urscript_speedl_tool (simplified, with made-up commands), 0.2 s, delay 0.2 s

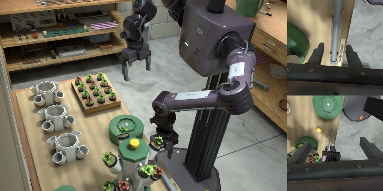R 32 729 1079, 14 99 -7, 76 -6 65, 110. L 165 1015 867, 7 99 -16, 91 0 42, 48. Base. Camera 1138, 5 62 78, 100 -8 0

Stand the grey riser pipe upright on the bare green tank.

right: speedl(in_tool([0.051, -0.025, -0.011, 0.10, 0.21, 0.05]), a=5)
right: rq_move(0)
left: speedl(in_tool([0.000, 0.000, 0.000, 0.00, 0.00, 0.00]), a=5)
left: rq_move(144)
set_base([0.000, 0.000, 0.00])
